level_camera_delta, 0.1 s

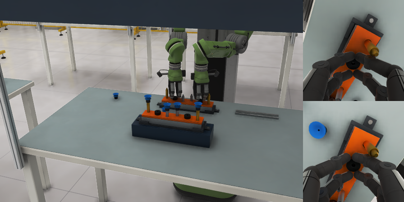R 100 663 1484, 0 100 0, -12 0 99, 2, tips 19 -12 144, 18 6 145, -18 8 145, -18 -9 143. L 224 661 1442, 0 100 0, 12 0 -99, 0, tips 18 10 142, 18 -5 146, -18 -8 144, -18 7 146. Base. Camera 726, -1 42 91, 100 3 0

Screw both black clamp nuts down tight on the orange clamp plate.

R500504500499539500498t500526486i500466475m500465475r500534477 L500505500500539500500t500480490i500526482m500528483r500471481 B500500500
